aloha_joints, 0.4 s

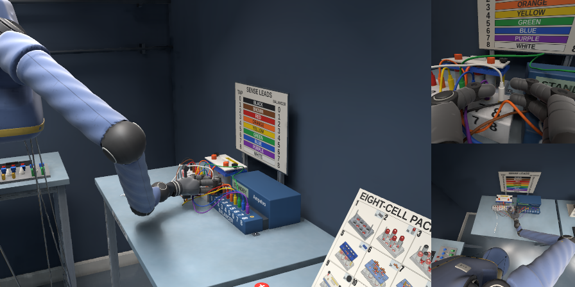R joints 48 51 -111 101 62 -20 145, 784 -255 82, 96 27 -6, 27 -96 0, 25, tips 0 -25 158, 15 21 160, -15 23 160. Torso joints 931. Base. Camera 89 -1854 690, 39 89 -25, 91 -41 -2
[0.833, 0.896, -1.935, 1.756, 1.090, -0.354, 2.536, 0.17, 0.000, -0.025, 0.158, 0.015, 0.021, 0.160, -0.015, 0.023, 0.160, 0.931, 0.000, 0.000, 0.000]

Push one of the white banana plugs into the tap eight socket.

[0.822, 0.902, -1.935, 1.764, 1.101, -0.343, 2.527, 0.16, 0.000, -0.024, 0.158, 0.015, 0.022, 0.160, -0.015, 0.023, 0.161, 0.930, 0.000, 0.000, 0.000]
